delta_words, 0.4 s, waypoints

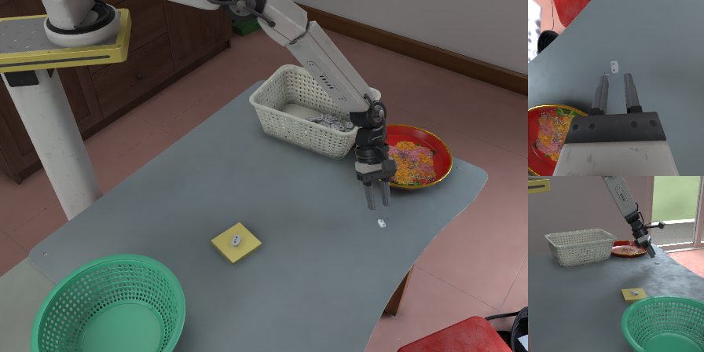R 223 784 713, 15 85 -51, -96 0 -28, 23. Camera 832, -2 70 71, 100 3 0

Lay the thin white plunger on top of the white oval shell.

R right 9 down 20 near 19 tipaway 0
